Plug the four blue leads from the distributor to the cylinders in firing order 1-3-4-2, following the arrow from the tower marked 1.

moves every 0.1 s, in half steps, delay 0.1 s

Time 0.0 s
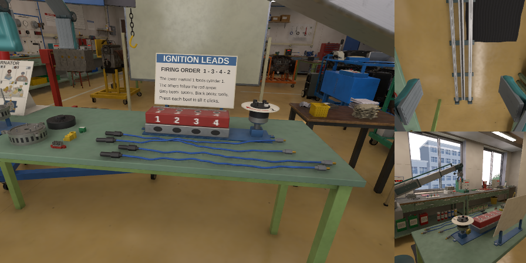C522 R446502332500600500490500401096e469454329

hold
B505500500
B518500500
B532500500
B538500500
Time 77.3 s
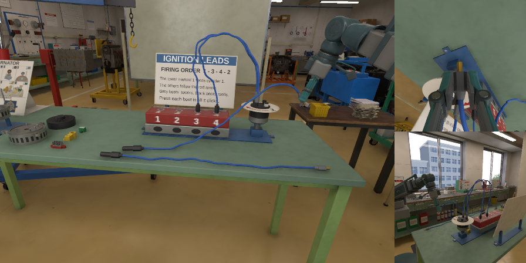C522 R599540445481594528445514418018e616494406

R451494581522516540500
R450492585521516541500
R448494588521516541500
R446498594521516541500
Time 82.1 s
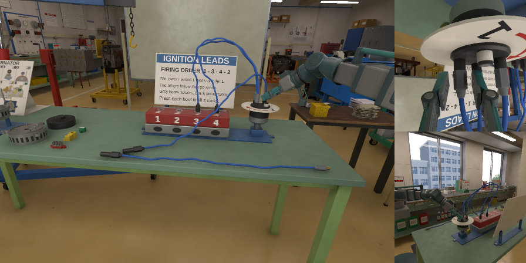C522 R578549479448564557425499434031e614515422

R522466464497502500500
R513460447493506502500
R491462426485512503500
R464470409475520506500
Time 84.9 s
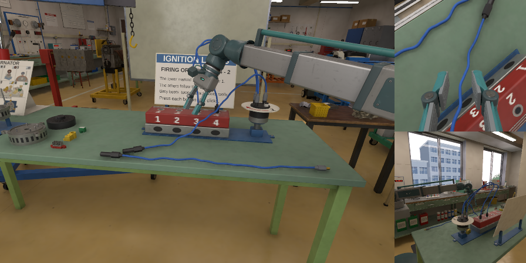C522 R495554441456590493429470563031e538505425

R396538501461530508500
R393546499461530508500
R391554495461530508500
R392566490463530509500
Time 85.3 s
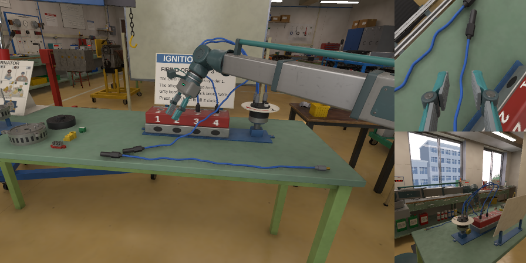C522 R480559441451585483441481578031e525513432

R391576485464530508500
R403582482470526507500
R423580479479518504500
R449562481489510504500
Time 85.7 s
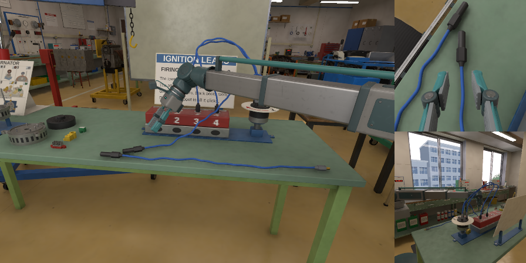C522 R461573438443578475457497590031e512526435

R471538488
hold
hold
hold
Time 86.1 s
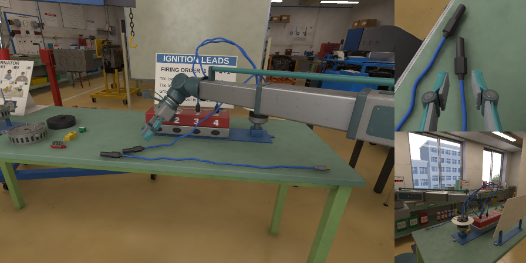C522 R456579437441577474459500591031e507534434

hold
R491508496
R477516490
R465530486
R462540484
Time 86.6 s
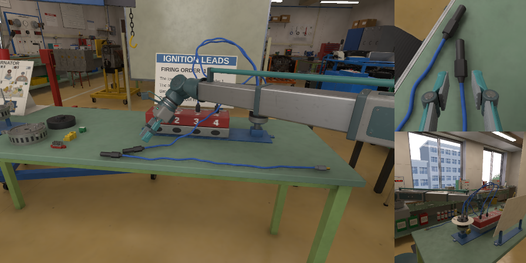C522 R454581436441577474459500591031e506535434

R470546487
R480544493
R492536497
R496526499
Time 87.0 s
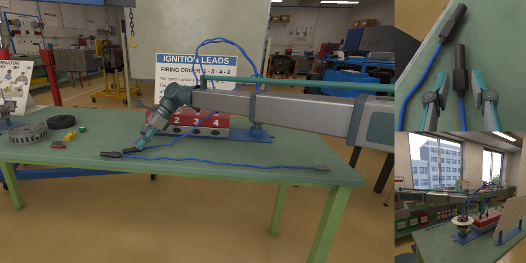C522 R449588434441577474459500591031e501541432

hold
hold
hold
hold
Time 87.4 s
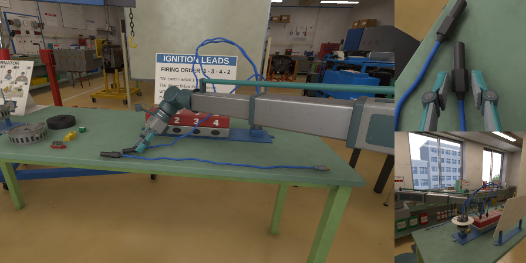C522 R448590434441577474459500591031e501544432

R502500501498500499469
hold
R500500500
hold
hold
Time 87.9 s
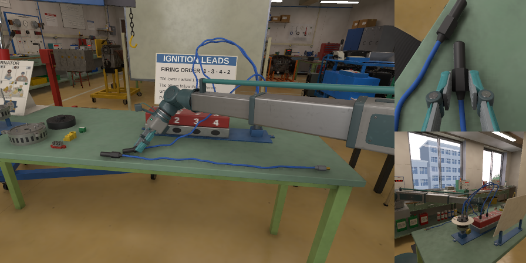C522 R449590434441577474459500591022e501544432

hold
R500500500
R503490500
R507476500
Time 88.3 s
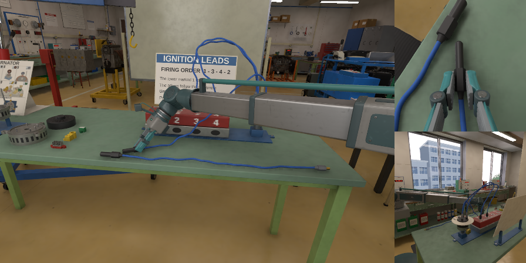C522 R449590434441577474459500591015e501544432

R513452500504498498500
R518432499508496493500
R524418501515494484500
R529412502522490474500
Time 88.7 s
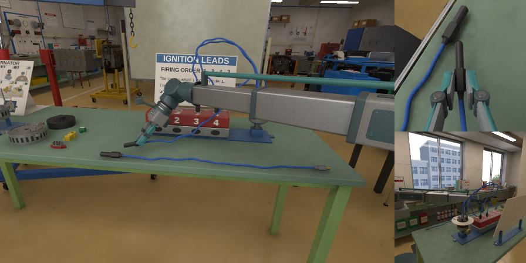C522 R451582434443578475458499591015e502538432

R530412507527488468500
R529416512531486466500
R528424519532486464500
R529430525533486463500
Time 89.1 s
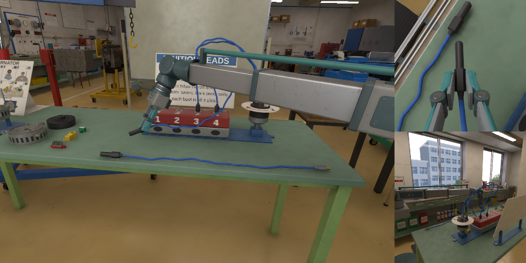C522 R455568435459590484451493587015e499520428

R531436531532486461500
R531442536531486463500
R531450541532486464500
R532456547532486464500
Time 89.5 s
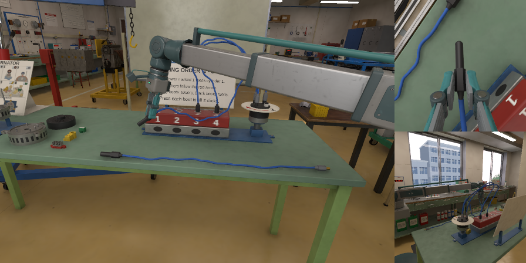C522 R460558440479598499443489581015e492506426

R533462553533486463500
R530468556533486463500
R528474559533486463500
R528478562532486464500
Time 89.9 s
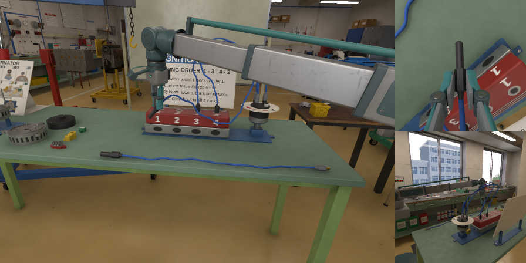C522 R466552448499599516434487574015e487500425

R529484565532486464500
R529488567532486464500
R531490569532486464500
R529492570533486463500
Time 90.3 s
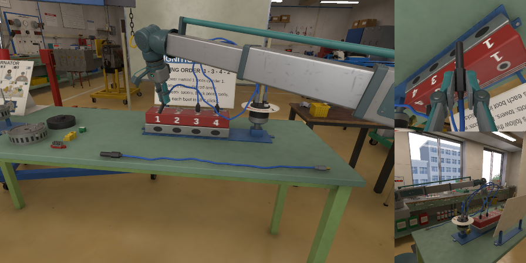C522 R470549459516592534426489566015e482500425

R530492573533486463500
R530494576533486463500
R533498583532486464500
R533506585531486466500
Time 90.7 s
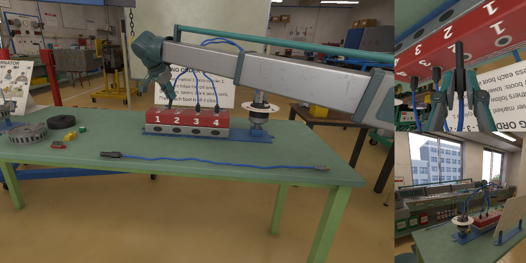C522 R475548471531579552419494558015e478505427

R532520577525488471500
R527534561520490477500
R517528538513494487500
hold
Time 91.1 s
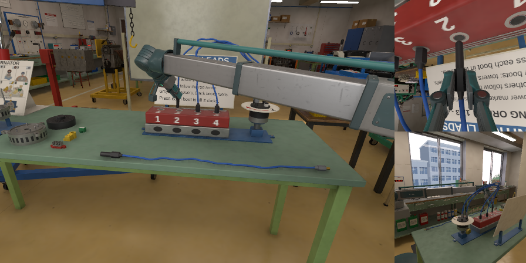C522 R481551483539566564415499552015e478514431

R504506505
R502500501501500498500
hold
R500500500
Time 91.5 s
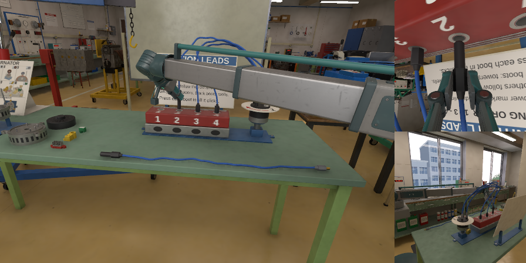C522 R481553485540564566414500551020e479518432

hold
hold
hold
R500506500
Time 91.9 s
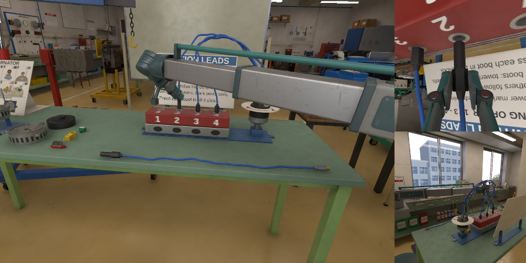C522 R481553485540564566414500551021e479518432

R500510500
R500514500
R500516500
R500514500
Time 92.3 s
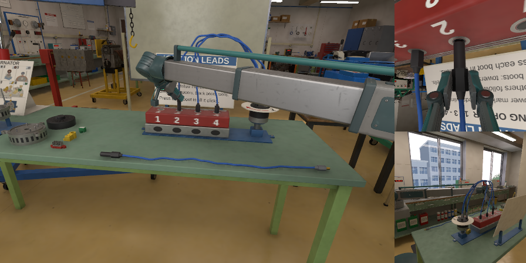C522 R481554485540564566414500551022e479519432

R500512500
R500508500
hold
hold
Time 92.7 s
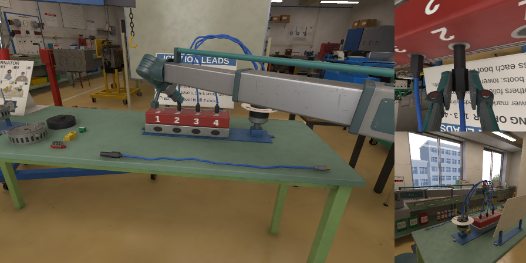C522 R481556485540564566414500551022e479521432

hold
hold
R500508500
R500516500
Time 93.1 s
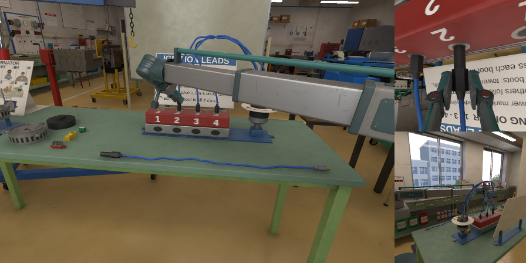C522 R481556485540564566414500551022e479521432

R500528500
R500534500
R500538500
R500544500
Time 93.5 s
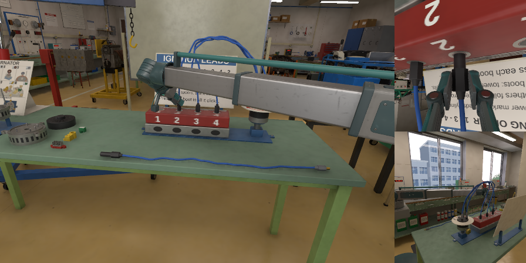C522 R481560485540563566414500551022e478524432

R500542500
R499544502
R499534502
hold
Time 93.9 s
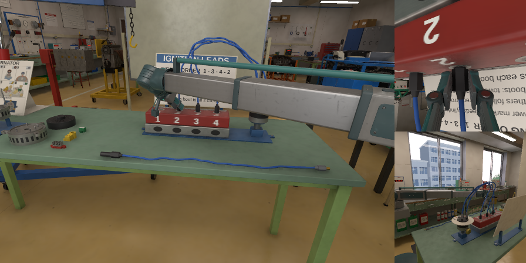C522 R481565485540563567414500551022e478528432

R499512502
R499504502
R499500502
R500496500
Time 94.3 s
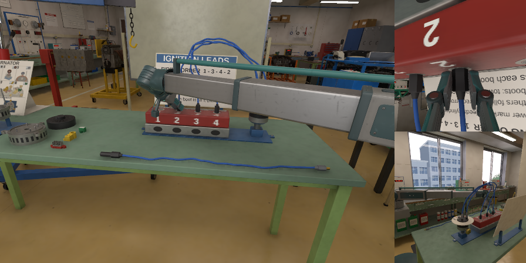C522 R481565485540563567414500551022e478529432

hold
R500496500499500502500
hold
hold
hold
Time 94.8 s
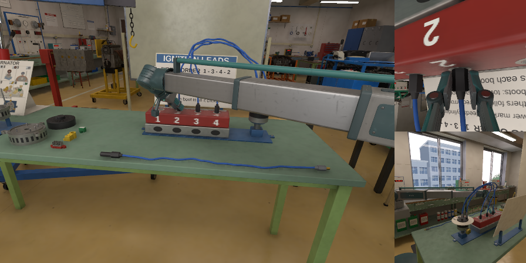C522 R481565485540564566414500551022e479528432

hold
hold
hold
hold
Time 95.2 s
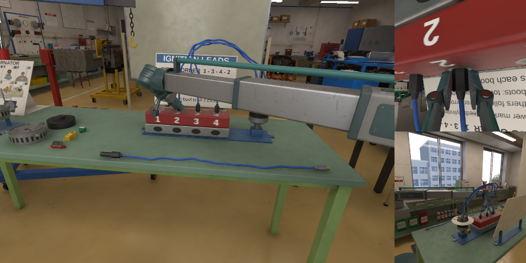C522 R481565485540564566414500552022e479528432

hold
hold
R500496500500500500510
R500496500500500500506
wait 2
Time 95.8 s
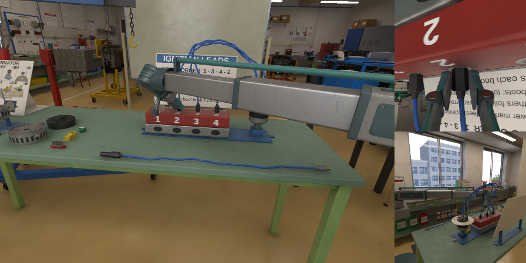C522 R481564485540564566414500552026e479528432

R498500496
R493492490
R490482477
R485470463
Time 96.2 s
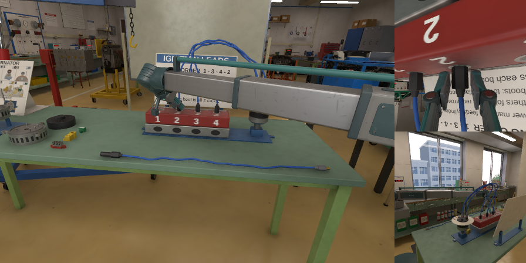C522 R481564484540564566414500552028e478527432

R492464448495496496500
R511464430488488493500
R539470416480482490500
R568482408474476488500
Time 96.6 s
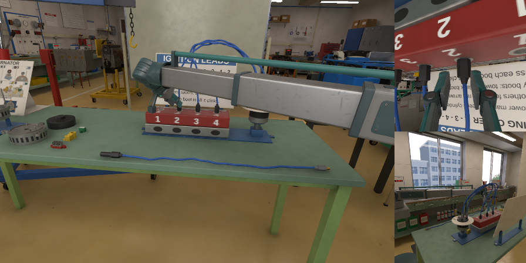C522 R479559477539565565413503550028e478522425

R583492407471472485500
R588498411468470483500
R586500417468468483500
R583502420468468483500
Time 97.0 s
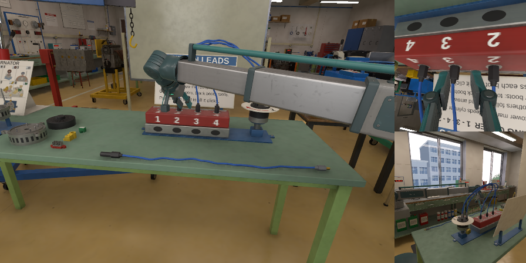C522 R491556462535572560408516535028e492517413

R579502422468468483500
R577502425466470482500
R575500429465470483500
R573502430465470483500
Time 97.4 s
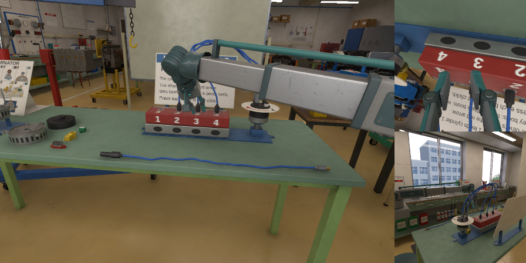C522 R505556449532579552405530513028e507514405

R572502432468470483500
R573504435468470483500
R573504437468470483500
R575504441466470482500
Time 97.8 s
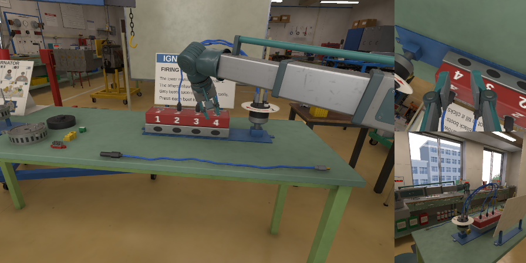C522 R517557437532585542408539490028e519511399

R576506443466470482500
R577508445466468482500
R577510448467468485500
R580512451468470483500
